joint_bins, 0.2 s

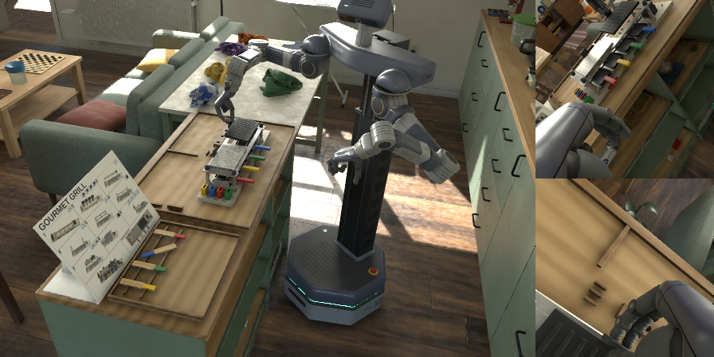R joints 70 87 -82 106 73 -95 84, 434 -319 177, -21 29 -93, 61 -71 -35, 5, tips 15 35 125, 24 55 124, 5 56 125, -10 43 56, -22 42 51. L joints 82 70 -60 103 108 -101 -51, 363 308 231, -1 0 -100, -26 97 0, 66, tips 15 -6 125, 24 -88 126, 6 -87 125, -10 -40 66, -21 -39 59. Torso joints 607. Base. Camera 1368 1235 1154, -48 -66 -58, -82 58 3

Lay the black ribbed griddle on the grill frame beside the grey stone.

128 127 127 128 127 129 128 0 128 128 128 128 128 128 128 128 128 128 128 128 128 128 128 128 128 128 128 128 128 128 176 128 128 128 128 128 128 128 128 128 128 128 128 128 128 128 128 128 128 128
